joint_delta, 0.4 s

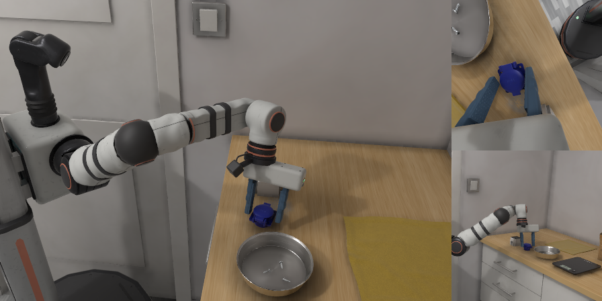R joints -7 130 91 121 -100 -28, 320 -479 938, -29 -16 -94, -48 88 0, 60. Torso joints 557. Camera -194 -1023 1608, 52 64 -57, 78 -62 1

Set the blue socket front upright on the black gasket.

R500500500500500500483
